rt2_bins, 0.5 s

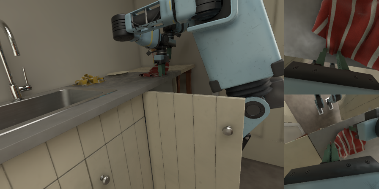R 353 -173 1019, 1 18 -98, 14 97 18, 2. L 350 -30 924, 7 -1 -100, -5 -100 1, 32. Base. Camera -70 836 1064, 54 -80 -26, -84 -53 -12

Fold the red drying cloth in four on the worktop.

0 128 128 128 128 128 128 252 128 124 128 129 129 128 212 128 128 128
